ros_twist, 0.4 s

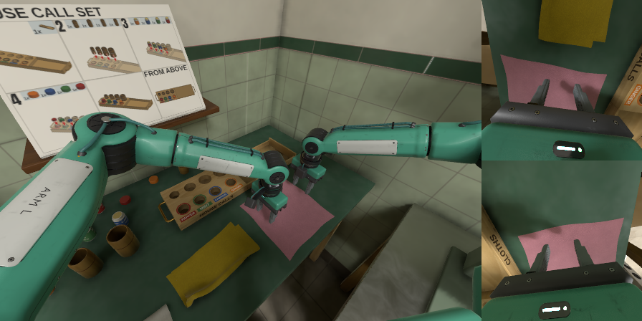R 586 -315 874, 0 1 -100, -87 -50 0, 50. L 486 -148 873, -1 1 -100, 87 50 0, 50. Base. Head -8 40. Camera 139 -14 1414, 76 -11 -65, -14 -99 0

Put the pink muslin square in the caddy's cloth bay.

right_twist: {linear: {x: -0.006, y: -0.005, z: -0.063}, angular: {x: 0.00, y: 0.01, z: -0.02}}
right_gripper: {position: 0.050}
left_twist: {linear: {x: 0.005, y: -0.003, z: -0.062}, angular: {x: 0.00, y: 0.00, z: -0.04}}
left_gripper: {position: 0.050}
cmd_vel: {linear: {x: 0.000, y: 0.000}, angular: {z: 0.000}}
head: {pan: 0.00, tilt: 0.00}
